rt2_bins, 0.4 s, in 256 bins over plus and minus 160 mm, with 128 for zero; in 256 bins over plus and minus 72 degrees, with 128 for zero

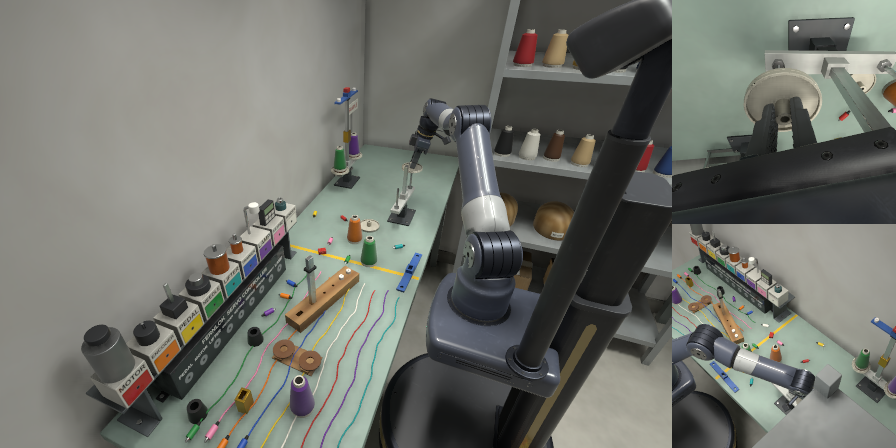R 383 -542 199, 25 7 -97, -26 96 0, 17. Base. Camera 125 785 830, 34 -75 -57, -92 -40 -2

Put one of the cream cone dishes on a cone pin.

0 128 128 123 128 128 128 255 128 128 128
